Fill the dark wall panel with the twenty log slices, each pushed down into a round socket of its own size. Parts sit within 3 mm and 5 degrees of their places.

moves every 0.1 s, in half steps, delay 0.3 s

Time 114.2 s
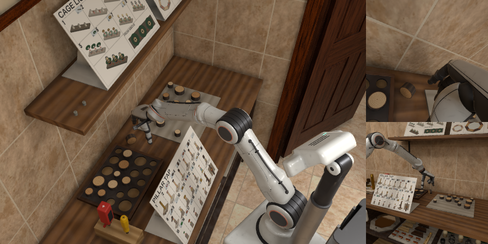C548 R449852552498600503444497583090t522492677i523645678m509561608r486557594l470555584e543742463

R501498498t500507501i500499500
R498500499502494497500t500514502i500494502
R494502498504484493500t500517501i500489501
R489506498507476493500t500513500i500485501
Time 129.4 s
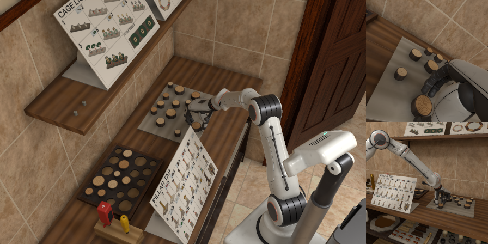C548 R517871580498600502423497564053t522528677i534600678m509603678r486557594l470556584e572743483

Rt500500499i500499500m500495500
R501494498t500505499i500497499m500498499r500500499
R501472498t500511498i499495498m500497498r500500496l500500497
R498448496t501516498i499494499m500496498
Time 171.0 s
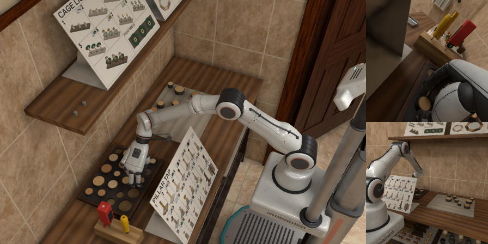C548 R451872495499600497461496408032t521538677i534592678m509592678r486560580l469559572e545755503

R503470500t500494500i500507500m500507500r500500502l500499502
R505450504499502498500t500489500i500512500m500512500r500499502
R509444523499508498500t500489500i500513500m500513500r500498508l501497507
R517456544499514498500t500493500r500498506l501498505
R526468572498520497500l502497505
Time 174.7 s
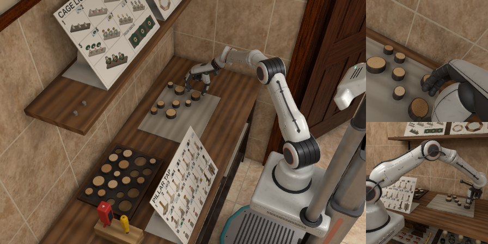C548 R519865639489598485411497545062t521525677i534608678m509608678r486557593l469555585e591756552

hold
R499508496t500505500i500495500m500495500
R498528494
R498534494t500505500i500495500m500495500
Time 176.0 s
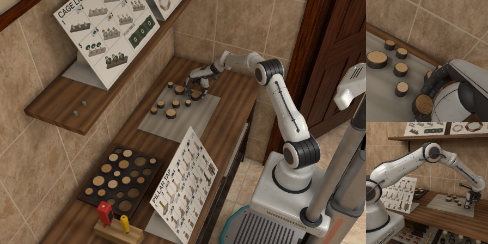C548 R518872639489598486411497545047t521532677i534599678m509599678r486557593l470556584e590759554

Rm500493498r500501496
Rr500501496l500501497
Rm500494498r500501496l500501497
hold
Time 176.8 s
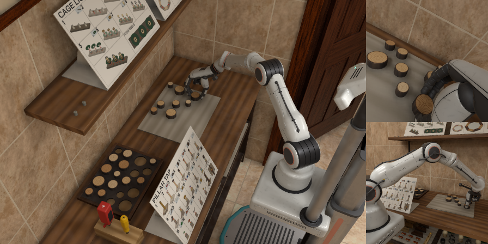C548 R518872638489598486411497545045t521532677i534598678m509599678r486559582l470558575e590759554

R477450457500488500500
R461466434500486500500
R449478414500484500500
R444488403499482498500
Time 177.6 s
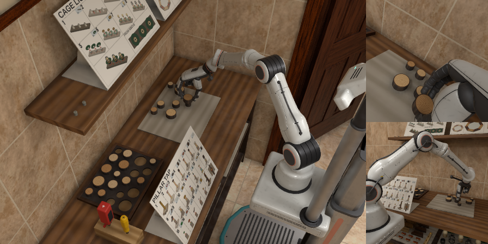C548 R505858617492599486405496531045t521532677i534598678m509599678r486561579l469560572e587746543

R446498403498482501500
R446498403497482500500
R446496403497482500500
R448498402498480501500
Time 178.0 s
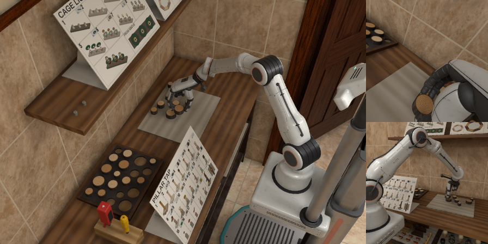C548 R492858593494599485401496515045t521532677i533598678m509599678r486561579l469560572e580740533

R450496401498480501500
R448498399498482501500
R450498401498482501500
R451498400498482501500
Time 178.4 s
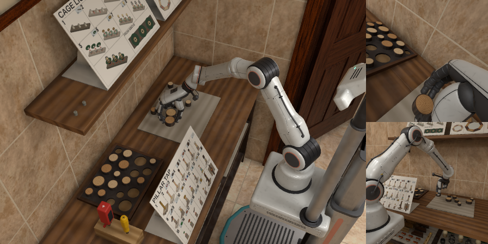C548 R482858575496599484400497503045t521532677i534598678m509599678r486561579l469560572e576738528

R454498400498482501500
R455498402498482501500
R454496400498482501500
R456496399498482501500
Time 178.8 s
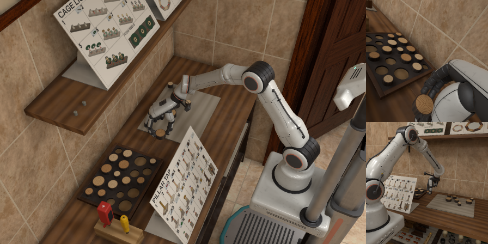C548 R471858553499599483401497489045t521532677i534598678m509599678r486561579l469560572e570737521

R457498398500482503500
R458498400500482503500
R460498398498482501500
R461498400498484501500
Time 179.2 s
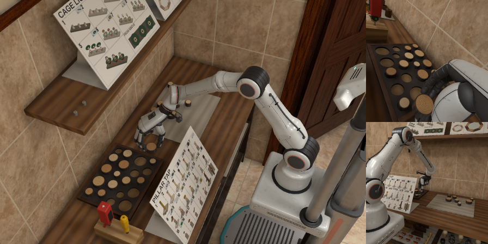C548 R459858528501599483404497474045t521532677i533598678m509599678r486561579l469560572e563737511

R462498397498484501500
R463498396498482501500
R467502398498482501500
R470508406498484501500
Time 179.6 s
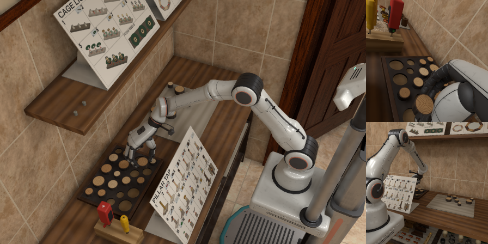C548 R451858509504599483407497462045t521532677i533598678m509599678r486561579l469560572e559739506

R477514419500486503500
R485522444500490503500
R492524469498494501500
R499516488497496502500
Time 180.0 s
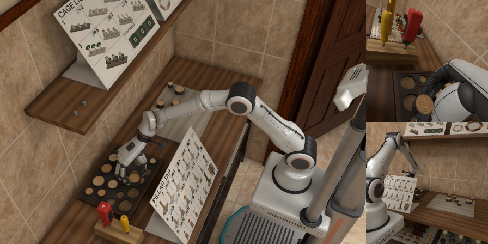C548 R444860487506599484413498451045t521532677i534598678m509599678r486561579l469560572e553743498

R502504499
hold
hold
hold
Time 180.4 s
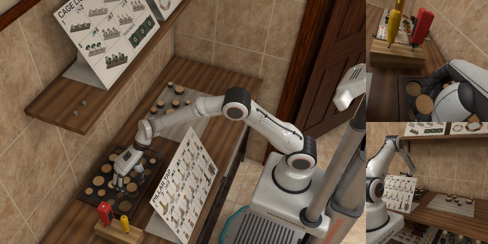C548 R442864480506598484416496446045t521532677i533598678m509599678r486561579l469560572e549747495

hold
Rt502513498i500494499m500495499
R503496505
hold
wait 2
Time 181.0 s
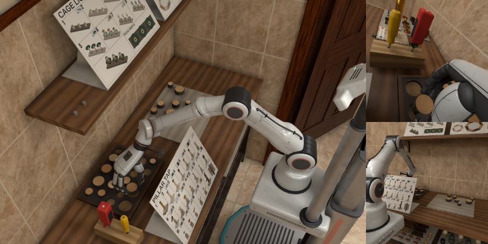C548 R442864481506598484416496446045t521532677i534598678m509599678r486561579l469560572e549747495

R504510499
R506522501
R506524501
R503516500
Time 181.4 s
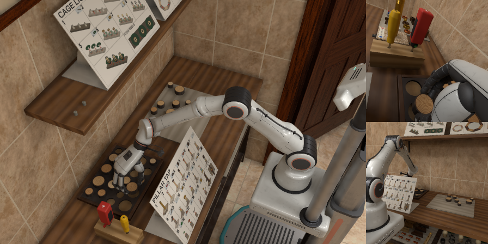C548 R442864481506598483416496446045t522533677i534599678m509599678r486561579l469560572e549747496

R503512500
R503512500
R501512502
R501510502
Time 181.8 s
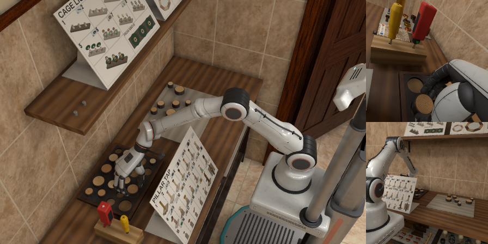C548 R443869481506598483416496446045t522533677i534599678m509599678r486561579l469560572e548749496

R503504500
hold
hold
Rt500509498i499495499m500496499
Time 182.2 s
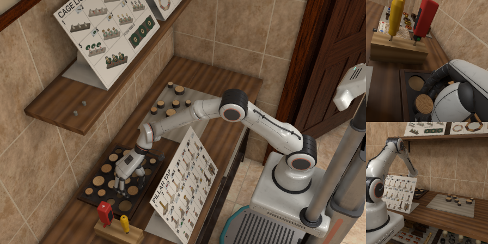C548 R443872481506598483416496446045t522533677i534599678m509599678r486561579l469560572e547750496

R503500500t500503500i500498500m500498500
R503498500t500499500i500501500m500501500
Rt500499500i500501500
R504496499t500499500i500502500m500502500
R503492500t500498500i500503500m500503500
R503470500t500496500i500504500m500504500
R503448505500502500500t500497500i500503500
R510444525500506500500t500499500m500501500r500500504l501498504
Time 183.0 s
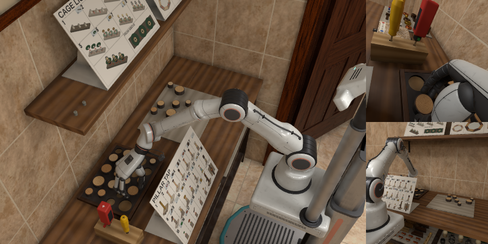C548 R443871481506598484416496446049t522531677i535601678m509601678r486561579l469560572e547750496

R519456548500510500500t500501500i499500500r500498505l500498504
R529470575500514500500r500497510l501497508
R534480593499516498500l500499505
R536492602499518498500r500500505l500500505
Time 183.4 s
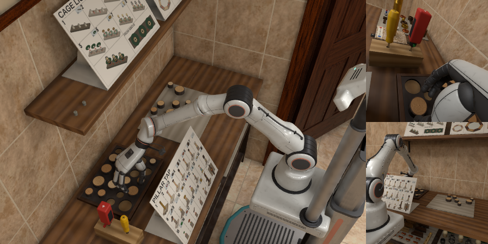C548 R445861486505599484413496450055t522528677i534604678m509604678r486560583l469558575e552743497

R537496604502518499500r500500503l500500502
R538498603502518499500r500500503l501500502
R537498604502518499500l501500502
R537500604502516499500r500499502l501500502
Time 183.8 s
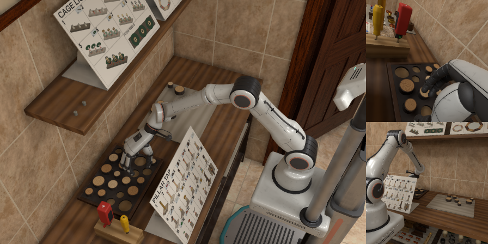C548 R451859505503598482408496461054t522529677i534604678m509604678r486558590l469557581e557740502

R537498604502516499500l500499502
R538500603502518499500r500500501
R537498604502518499500l500499501
R537498604500518500500
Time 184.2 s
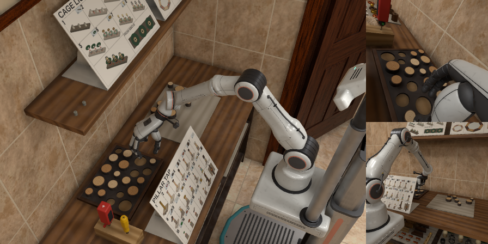C548 R458859527501598482404496473054t522529677i534604678m509604678r486557593l470557583e562738510

R535498602500518500500
R537500601502518499500l501500500
R537500601502518499500
R537498601502518499500
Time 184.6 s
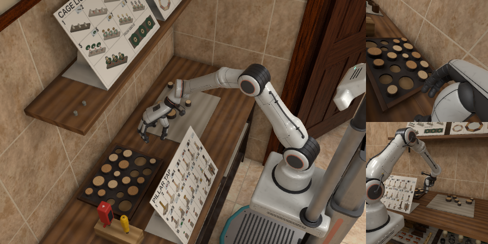C548 R466859550498598482401496487054t522529677i534604678m509604678r486557594l469556585e567739518

R537498604502518499500
R537498604502518499500
R537500601502518499500
R536498599503518500500
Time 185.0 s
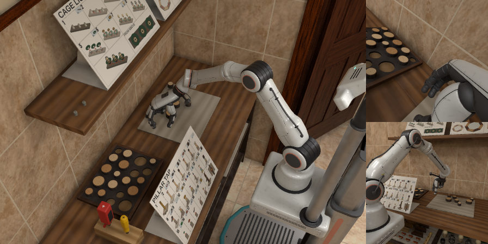C548 R474859576496598482400496502054t522529677i534604678m509604678r486557594l470556584e571742529

R535498602503518500500
R535500602503518500500
R537504601502518499500
R532508590502516499500
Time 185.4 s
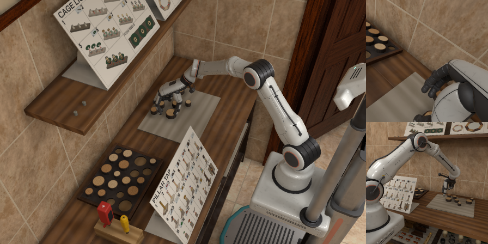C548 R482859598494598483401496516054t522529677i534604678m509604678r486557594l470556584e575747537

R527514576503514500500
R518522553503512500500
R512526531503510500500
R504516512
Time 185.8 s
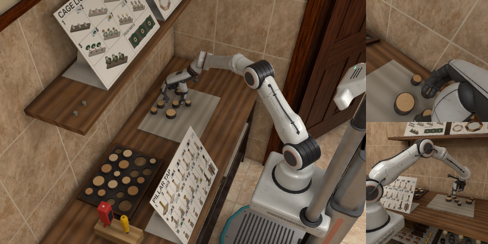C548 R489861619492598483404497528054t522529677i534604678m509604678r486557594l470556584e577756546

hold
hold
hold
hold
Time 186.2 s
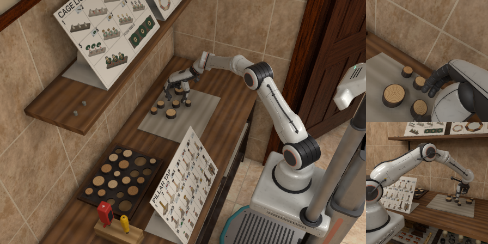C548 R491865623491598484405497532054t522529677i534604678m509604678r486557594l470556584e578759548

R500498497
R499498496
R498498494
hold
hold
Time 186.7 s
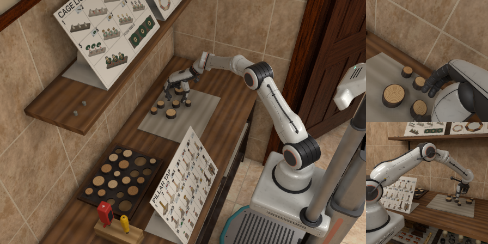C548 R490865623491598485405497532054t522529677i534604678m509604678r486557594l470556584e578758547

hold
R503514498t500505500i500494500m500495500
R503530498t500506500m500494500
R503532498i500494500m500494500
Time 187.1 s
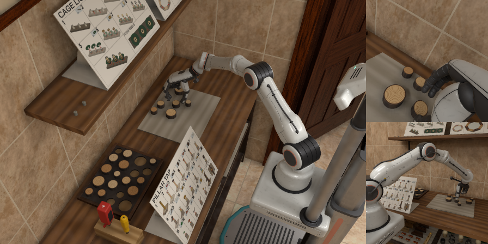C548 R490865623491598485405497532054t522529677i534604678m509604678r486557594l470556584e577758547

R502520499t499505500i500493500m500494500
R502508499t499505500i500493500m500494500
Rt500505500i500493500m500494500
Rt500502499i500498499m500499499
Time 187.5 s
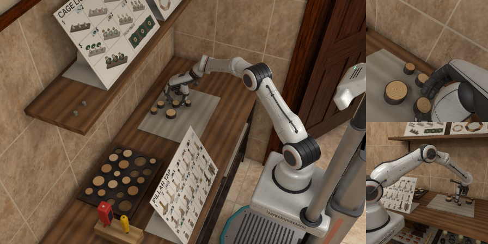C548 R491871623492598485405497532041t522535677i534597679m509597678r486557594l470556584e577761549

R500498497t501507498i499497498m500498498r500500499l500500499
R500494497t501512497i499495498m500496498r500500496l500500496
R500472497t501514497i499493499m500494498l501500496
R501448494500498500500i499493499r500500496l501501496
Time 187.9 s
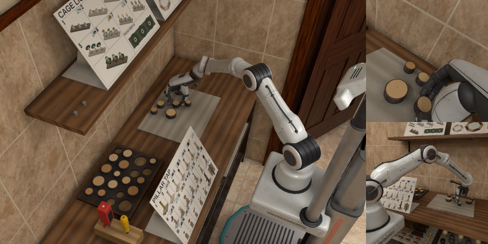C548 R490872623492598485405497532037t521536677i534593678m509594678r486557594l470556584e577761549

R495440476500492500500r500500496l501501496
R487450453500486500500r500500496
R477466423500482500500r499501496l500501497
R471480400500480500500r499501496l500501497
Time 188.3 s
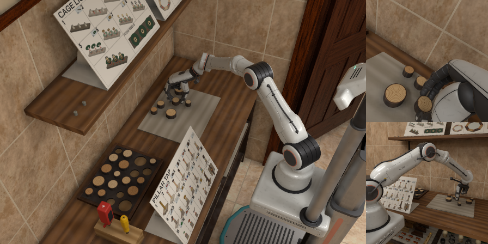C548 R490863621491598485405496530035t521537676i534593678m509594678r486557588l470557579e578757546

R468490388499478498500
R468494388499476498500r500501496l500501497
R468498388497476500500
R467498391497476500500
